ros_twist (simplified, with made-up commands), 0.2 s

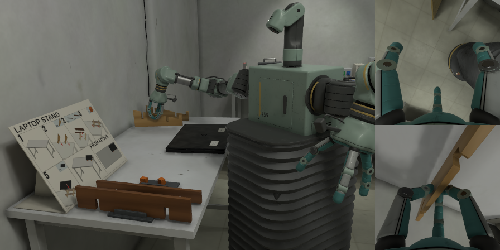R 219 -768 832, 22 -20 -95, 70 71 1, 4, tips 0 -15 145, 6 6 143, -3 6 144. L 305 388 920, 31 -15 -94, 16 -97 20, 142, tips 0 82 147, 70 -41 147, -71 -41 146. Base. Camera 890 793 1245, -47 -84 -27, -87 50 -5

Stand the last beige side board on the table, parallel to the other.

right_twist: {linear: {x: -0.002, y: -0.010, z: -0.008}, angular: {x: 0.00, y: 0.00, z: 0.00}}
right_gripper: {position: 0.044}
right_thumb: {thumb_x: 0.000, thumb_y: 0.000, thumb_z: 0.000}
right_index: {index_x: 0.000, index_y: 0.000, index_z: 0.000}
right_middle: {middle_x: 0.000, middle_y: 0.000, middle_z: 0.000}
left_twist: {linear: {x: 0.000, y: 0.000, z: 0.000}, angular: {x: 0.00, y: 0.00, z: 0.00}}
left_gripper: {position: 0.142}
left_thumb: {thumb_x: 0.000, thumb_y: 0.000, thumb_z: 0.000}
left_index: {index_x: 0.000, index_y: 0.000, index_z: 0.000}
left_middle: {middle_x: 0.000, middle_y: 0.000, middle_z: 0.000}
cmd_vel: {linear: {x: 0.000, y: 0.000}, angular: {z: 0.00}}
